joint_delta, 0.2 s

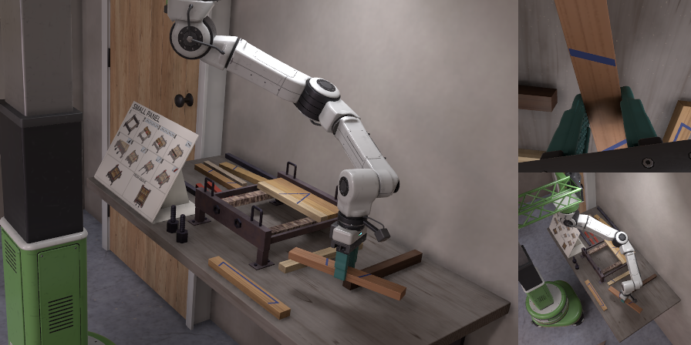R joints 41 70 103 63 -78 -69 144, 446 -536 100, 0 0 -100, -95 -31 0, 35. Torso joints 599. Base. Camera -605 -1427 842, 60 72 -35, 78 -62 8

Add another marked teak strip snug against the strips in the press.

R435510520594515491313465 B500500500
